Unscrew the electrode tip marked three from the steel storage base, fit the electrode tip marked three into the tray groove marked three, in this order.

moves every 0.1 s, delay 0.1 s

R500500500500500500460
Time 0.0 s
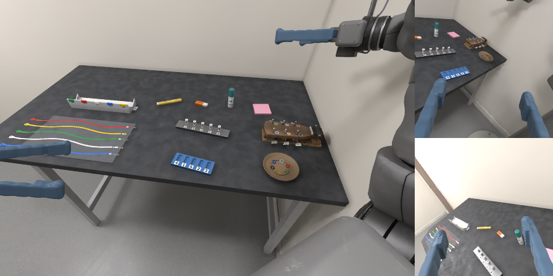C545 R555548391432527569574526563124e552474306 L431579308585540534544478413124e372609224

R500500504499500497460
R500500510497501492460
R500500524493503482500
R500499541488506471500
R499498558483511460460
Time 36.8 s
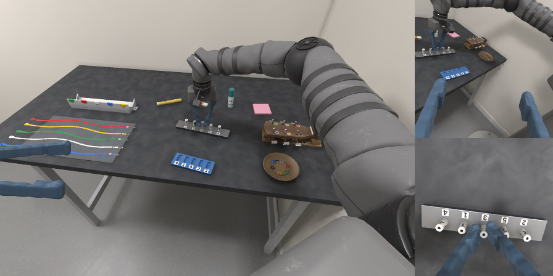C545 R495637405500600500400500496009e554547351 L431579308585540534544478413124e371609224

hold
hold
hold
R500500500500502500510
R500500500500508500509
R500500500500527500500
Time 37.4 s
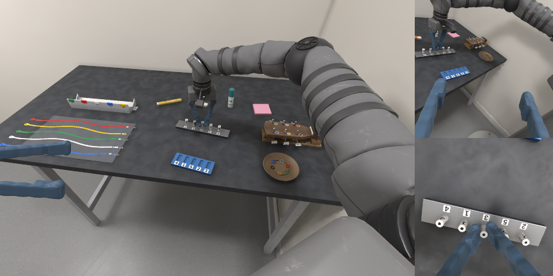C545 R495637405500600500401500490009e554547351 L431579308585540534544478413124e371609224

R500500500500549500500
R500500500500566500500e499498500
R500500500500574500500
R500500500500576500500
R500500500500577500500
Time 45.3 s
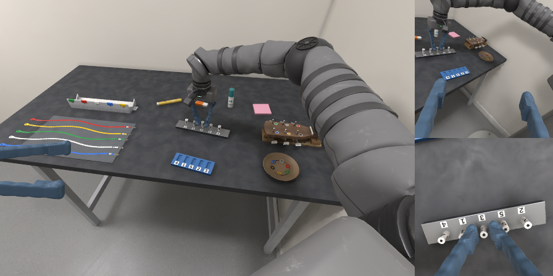C545 R495637405500600500405500533019e554547351 L431579308585540534544478413124e371609224

R500500500500571500500
R500500500500572500500
R500500500500572500500
R500500500500572500500
R500500500500572500500
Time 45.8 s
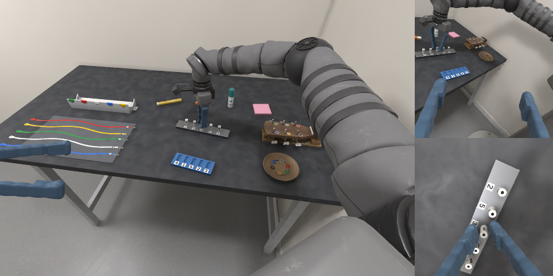C545 R495637405500600500485500599019e554547351 L431579308585540534544478413124e371609224

R500500500500572500500
R500500500500572500500
R500500500500572500500
R500500500500572500500
R500500500504570500500
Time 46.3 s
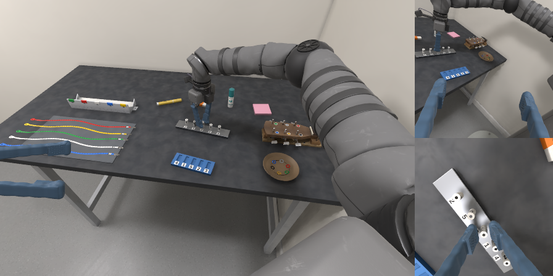C545 R495637405500600500574501567019e554549351 L431579308585540534544478413124e371609224

R500500500510567500500
R500500500519560500500
R500500500530549500500
R501501499540537499500e510491499
R500501499548523496500
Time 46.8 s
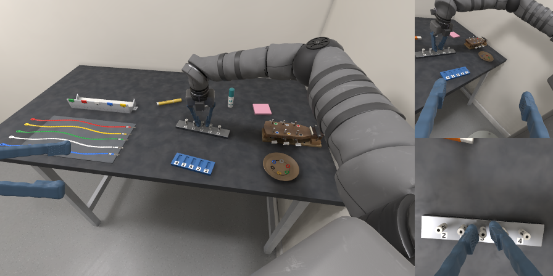C545 R495637406505599516600496494019e558547351 L431579308585540534544478413124e371609224

R498500499552511493500
R496498500545503493500
R496497500535500494500
R498498500521500496500
hold
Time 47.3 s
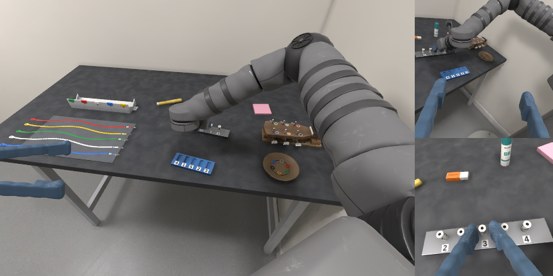C545 R495637405519569570596500474019e552545351 L431579308585540534544478413124e372609224

hold
hold
R500500501500500500500
hold
hold
R500500500500500500481
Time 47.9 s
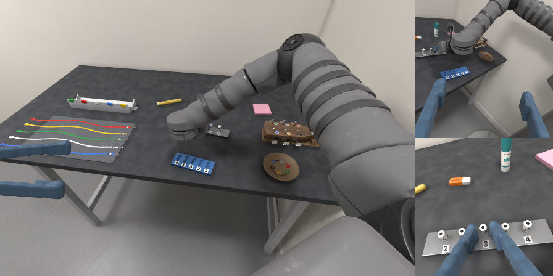C545 R495637405520564574596500474019e548545351 L431579308585540534544478413124e371609224

hold
hold
hold
hold
hold
R500500500500498500500
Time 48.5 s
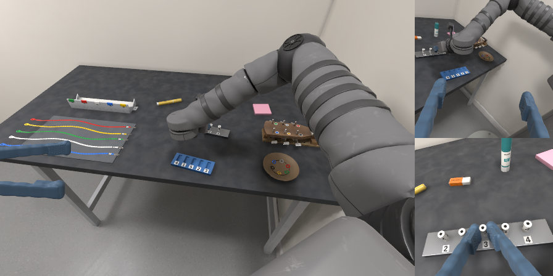C545 R495637405520564574596500474010e548545351 L431579308585540534544478413124e371609224

R500500500500494500500
R500499500500491500500e511492499
R500498500500488500500e512487499
R500494500500490500500e510483498
R500488500e508483498
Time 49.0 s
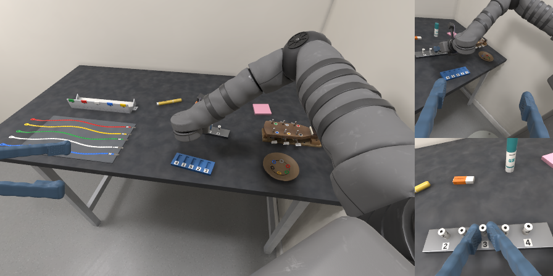C545 R495637405514564575598500481010e551543351 L431579308585540534544478413124e371609224

R500482500
R500476500
R501474497496500501500
R501476492490501503500
R503480480482502505500
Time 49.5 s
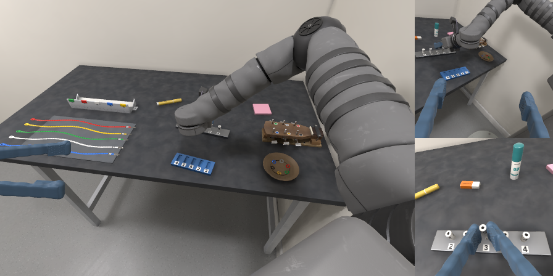C545 R495630405510565576599500487010e554537350 L431579308585540534544478413124e372609224

R504483465472503507500
R506486450465504509500
R506490439461505510500e541493491
R506496432459505510500e537500492
R506501429459505509500
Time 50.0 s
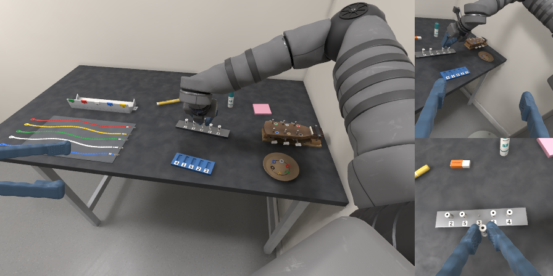C545 R497624391506588548598504482010e568532347 L431579308585540534544478413124e371609224

R506507428458506509500
R507514430458506508500
R506521438462506507500
R505527451468504505500
R504528466477503503500
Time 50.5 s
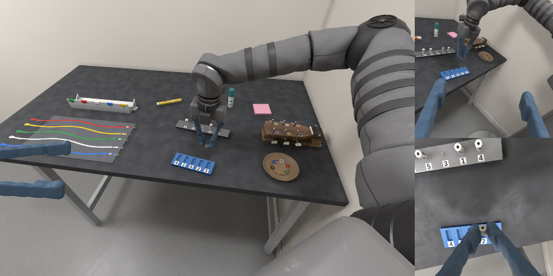C545 R499627364496600496596503472010e579537345 L431579308585540534544478413124e371609224

R503524480486502502500
R502517490
R500510496
hold
hold
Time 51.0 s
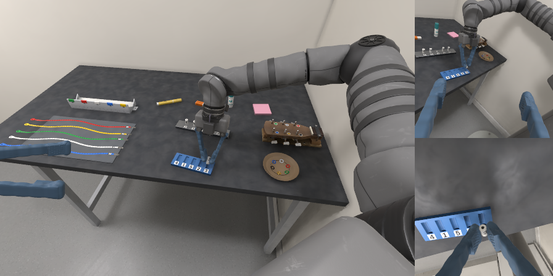C545 R500635355492597475595500469010e581545346 L431579308585540534544478413124e371609224

R500500500
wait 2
R500503500
R500506501
R500509501
R500511501501500500500
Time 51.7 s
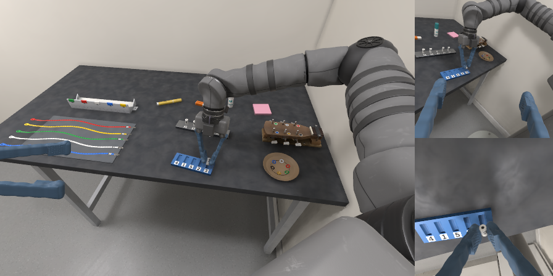C545 R500637355492597475595500469010e580546346 L431579308585540534544478413124e371609224

R500510500
R500509500
R500507500
R500505500
hold
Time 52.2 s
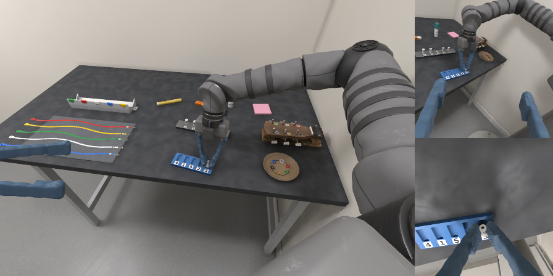C545 R500640355492597476595500469010e580547346 L431579308585540534544478413124e371609224

hold
hold
R500500500500500500510
R500500500500500500506
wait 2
R500499500
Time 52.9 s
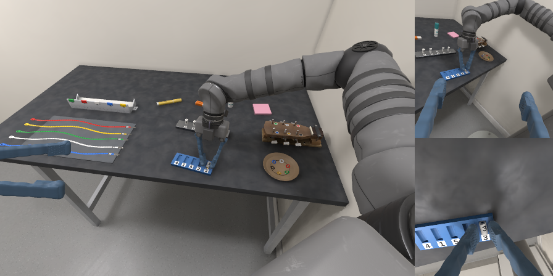C545 R500641355492597476595500469017e580548347 L431579308585540534544478413124e371609224

R500493500
R500484500
R500472500e503483497
R500461499502500499500
R501450498507500497500
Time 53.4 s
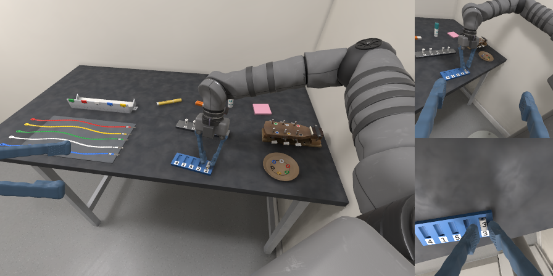C545 R500637355492597476595500469016e580546346 L431579308585540534544478413124e371609224

R503443497512500495500
R506443493516500494500
R508447489517500494500
R508459488514500495500
R507472489509500497500
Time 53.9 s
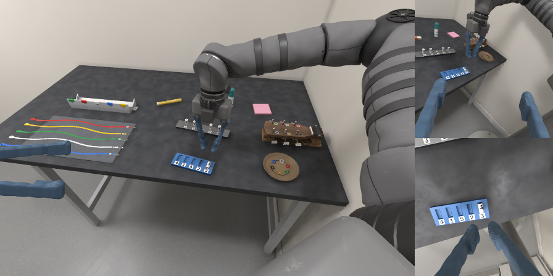C545 R502616353497600492595500469016e583532343 L431579308585540534544478413124e372609224

R505485493
hold
hold
hold
hold
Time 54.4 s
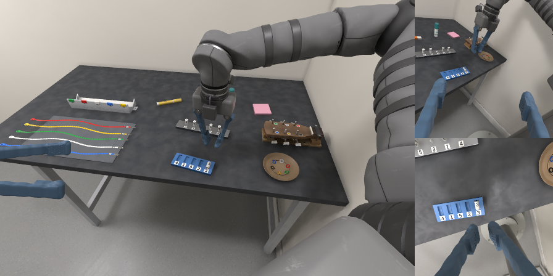C545 R503608351500600500595500469016e585528341 L431579308585540534544478413124e371609224

R500500500500500500540
R500500500500500500540
R500500500500500500540
R500500500500500500540
R500500500500500500540
R500500500500500500540
R500500500500500500526
hold
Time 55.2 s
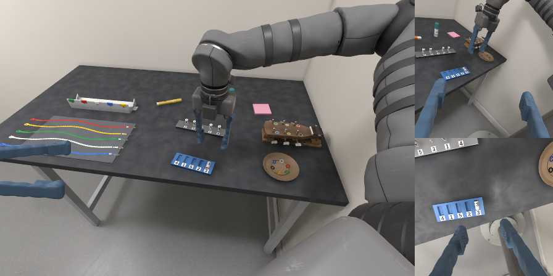C545 R503608350500600500595500469056e585528341 L431579308585540534544478413124e371609224

hold
hold
hold
hold
hold
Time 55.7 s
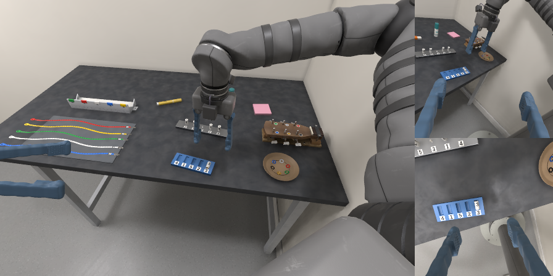C545 R503608350500600500595500469079e585528341 L431579308585540534544478413124e371609224

hold
hold
hold
hold
hold
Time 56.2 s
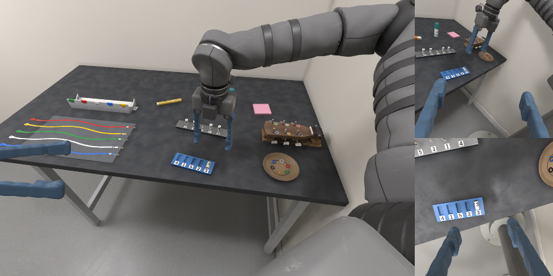C545 R503608350500600500595500469079e585528341 L431579308585540534544478413124e371609224

done
